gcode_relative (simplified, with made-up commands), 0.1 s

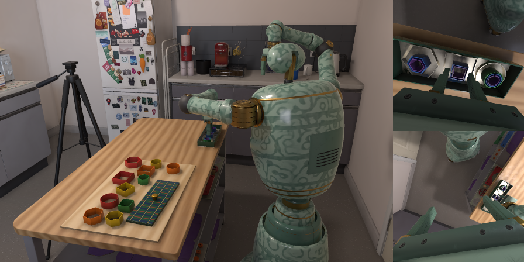R 388 -140 394, 0 0 -100, 0 100 0, 110. L 581 128 42, 0 0 -100, -75 66 0, 42. Base. Camera -877 953 695, 83 -42 -36, -46 -89 -2

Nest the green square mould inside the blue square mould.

T2 G91 G1 X-8.3 Y10.3 Z5.4
